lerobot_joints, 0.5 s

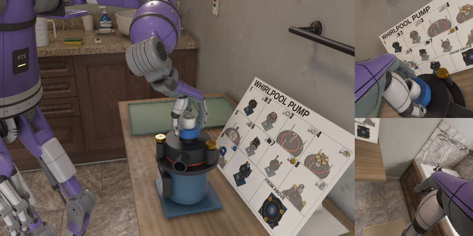R joints 16 27 25 130 36 -94 1, 391 -345 222, 0 0 -100, 100 0 0, 96, tips 15 -12 123, 21 106 124, 4 106 125, -13 107 122. L joints 111 10 -110 81 67 -97 137, 542 59 219, 0 0 -100, -44 -90 0, 52, tips 16 -13 125, 24 -79 125, 6 -80 125, -10 -40 62. Torso joints 470. Base. Camera 828 -571 596, -40 80 -45, 89 45 1
{"right_j1.pos": 16.4, "right_j2.pos": 27.0, "right_j3.pos": 24.7, "right_j4.pos": 130.2, "right_j5.pos": 36.0, "right_j6.pos": -94.2, "right_j7.pos": 0.6, "right_grip.pos": 100, "right_thumb_x.pos": 15.0, "right_thumb_y.pos": -12.0, "right_thumb_z.pos": 123.1, "right_index_x.pos": 21.1, "right_index_y.pos": 105.6, "right_index_z.pos": 124.2, "right_middle_x.pos": 4.0, "right_middle_y.pos": 106.3, "right_middle_z.pos": 125.3, "right_ring_x.pos": -12.5, "right_ring_y.pos": 106.7, "right_ring_z.pos": 121.6, "left_j1.pos": 111.1, "left_j2.pos": 9.8, "left_j3.pos": -109.7, "left_j4.pos": 80.6, "left_j5.pos": 67.4, "left_j6.pos": -97.3, "left_j7.pos": 136.7, "left_grip.pos": 54, "left_thumb_x.pos": 15.5, "left_thumb_y.pos": -12.8, "left_thumb_z.pos": 124.5, "left_index_x.pos": 23.6, "left_index_y.pos": -79.3, "left_index_z.pos": 125.4, "left_middle_x.pos": 5.9, "left_middle_y.pos": -79.9, "left_middle_z.pos": 125.0, "left_ring_x.pos": -10.2, "left_ring_y.pos": -40.3, "left_ring_z.pos": 62.4, "t1.pos": 470.1, "forward.pos": 0.0, "left.pos": 0.0, "turn_left.pos": 0.0}

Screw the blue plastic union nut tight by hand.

{"right_j1.pos": 16.7, "right_j2.pos": 27.2, "right_j3.pos": 24.8, "right_j4.pos": 130.5, "right_j5.pos": 36.2, "right_j6.pos": -94.6, "right_j7.pos": 0.8, "right_grip.pos": 100, "right_thumb_x.pos": 14.9, "right_thumb_y.pos": -12.0, "right_thumb_z.pos": 123.1, "right_index_x.pos": 21.1, "right_index_y.pos": 105.6, "right_index_z.pos": 124.3, "right_middle_x.pos": 3.9, "right_middle_y.pos": 106.3, "right_middle_z.pos": 125.3, "right_ring_x.pos": -12.6, "right_ring_y.pos": 106.7, "right_ring_z.pos": 121.6, "left_j1.pos": 118.7, "left_j2.pos": 28.2, "left_j3.pos": -118.6, "left_j4.pos": 103.9, "left_j5.pos": 48.5, "left_j6.pos": -59.6, "left_j7.pos": 93.7, "left_grip.pos": 39, "left_thumb_x.pos": 14.3, "left_thumb_y.pos": -24.2, "left_thumb_z.pos": 123.0, "left_index_x.pos": 23.4, "left_index_y.pos": -73.5, "left_index_z.pos": 124.4, "left_middle_x.pos": 6.7, "left_middle_y.pos": -74.0, "left_middle_z.pos": 124.1, "left_ring_x.pos": -10.3, "left_ring_y.pos": -41.5, "left_ring_z.pos": 57.9, "t1.pos": 468.3, "forward.pos": 0.0, "left.pos": 0.1, "turn_left.pos": 0.0}
